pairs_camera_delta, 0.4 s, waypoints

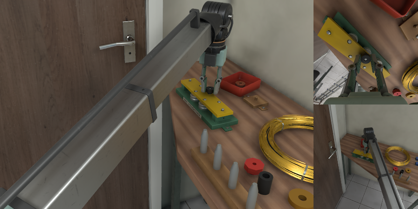R 168 -53 1000, 0 87 49, 94 17 -31, 26. Base. Camera 519, 0 -87 -50

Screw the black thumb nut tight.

position x=+0 y=+0 z=+0 rotation rx=+0.0 ry=-1.8 rz=-1.0 grip=+12 | base forward=+0 left=+0 turn_left=+0.0
